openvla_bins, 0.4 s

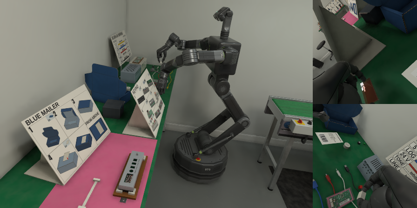R 38 -373 1962, -9 89 44, -95 6 -31, 5, tips 15 32 124, 16 59 126, 6 45 63, -10 43 56, -22 42 51. L 11 -58 1699, -8 90 44, 30 -39 87, 34, tips 15 -14 124, 16 -80 125, 7 -45 63, -10 -43 56, -22 -42 51. Base. Camera 726, 8 -89 -44

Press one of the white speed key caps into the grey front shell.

128 128 128 128 128 128 1 128 128 128 128 128 128 128 128 128 128 128 128 128 128 128 133 136 137 128 131 130 49 128 128 128 128 128 128 128 128 128 128 128 128 128 128 128 128 128 128
